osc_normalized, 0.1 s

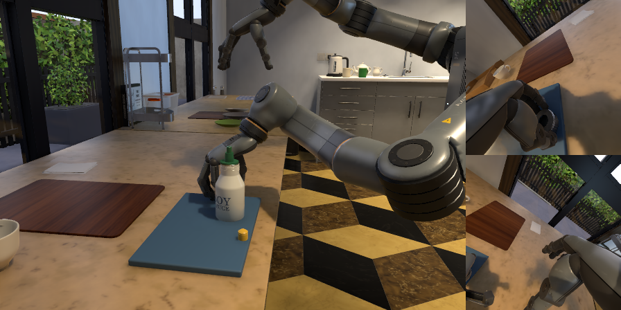R 605 47 305, 0 0 -100, 100 0 0, 96, tips 17 -13 122, 29 106 124, 6 107 125, -18 107 121. L 600 210 33, 1 0 -100, -83 -55 0, 42, tips 17 -15 124, 26 -73 125, 6 -74 125, -13 -40 67. Camera 332 902 313, 32 -91 -26, -94 -34 0

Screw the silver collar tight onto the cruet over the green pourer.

[0.000, 0.000, 0.000, 0.000, 0.000, 0.000, -1.00, 0.000, 0.000, 0.000, 0.000, 0.000, 0.000, 0.000, 0.000, 0.000, 0.000, 0.000, 0.000, 0.000, 0.000, 0.000, 0.000, 0.000, 0.000, 0.43, 0.000, -0.013, 0.000, -0.001, -0.018, 0.000, 0.000, 0.006, -0.005, 0.000, 0.000, 0.000]
